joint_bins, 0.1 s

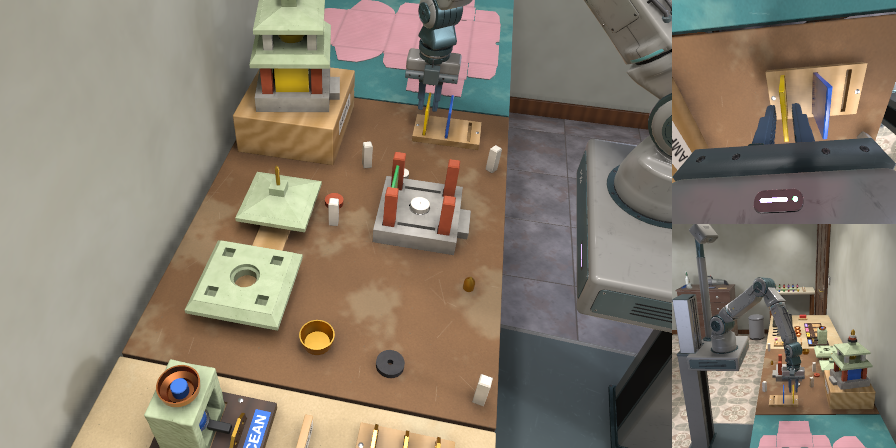R joints 24 46 -14 102 19 34 37, 484 -295 76, 0 0 -100, -100 -5 0, 20. Torso joints 585. Base. Camera 383 860 873, 18 -67 -72, -96 -26 0

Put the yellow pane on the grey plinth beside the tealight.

128 128 128 128 128 128 128 1 128 128 128 128
